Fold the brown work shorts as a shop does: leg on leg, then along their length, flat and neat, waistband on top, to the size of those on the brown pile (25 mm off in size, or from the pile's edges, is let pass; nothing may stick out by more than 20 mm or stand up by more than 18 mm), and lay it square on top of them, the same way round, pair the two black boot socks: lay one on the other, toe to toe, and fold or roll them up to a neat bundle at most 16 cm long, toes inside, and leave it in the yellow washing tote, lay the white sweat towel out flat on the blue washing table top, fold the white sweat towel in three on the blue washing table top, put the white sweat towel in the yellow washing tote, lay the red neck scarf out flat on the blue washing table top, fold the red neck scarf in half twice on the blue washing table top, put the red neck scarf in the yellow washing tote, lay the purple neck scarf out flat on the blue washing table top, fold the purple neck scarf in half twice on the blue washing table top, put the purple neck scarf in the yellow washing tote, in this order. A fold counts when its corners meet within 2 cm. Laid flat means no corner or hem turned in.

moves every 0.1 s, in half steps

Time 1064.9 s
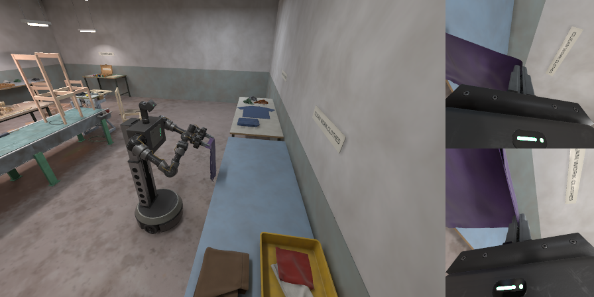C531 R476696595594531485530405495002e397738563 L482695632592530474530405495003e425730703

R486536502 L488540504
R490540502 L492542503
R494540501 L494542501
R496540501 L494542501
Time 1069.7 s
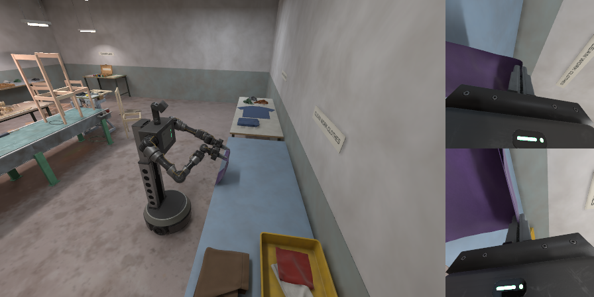C531 R515722588592535485535406495002e418741547 L521722626590535475535406495003e454729711

R536528494501500504500 L538528496501500504500
R536528494 L536530496
R536528494 L534530497501500504500
R536526494502500502500 L536530498
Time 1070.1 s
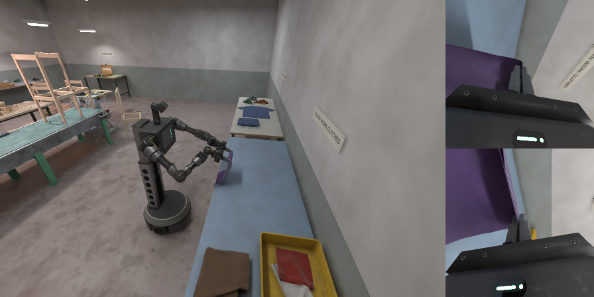C531 R523728587592536485536407495002e419740548 L529727625590536475536407494003e455728710

R536526494 L536530496
R536528494501500504500 L536530496500498502500
R535528492 L536528496501498504500
R536528494 L536528496
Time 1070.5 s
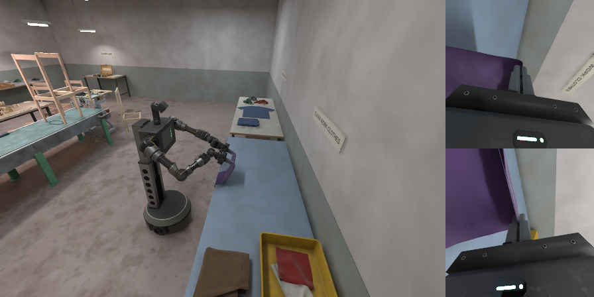C531 R530733586591538485538408494002e421739551 L536733624589538475538408494003e455727707

R536528494500500502500 L536530496501500504500
R536528494 L536530496
R534526495502500502500 L534530497
R532526495502500502500 L532528497500500502500
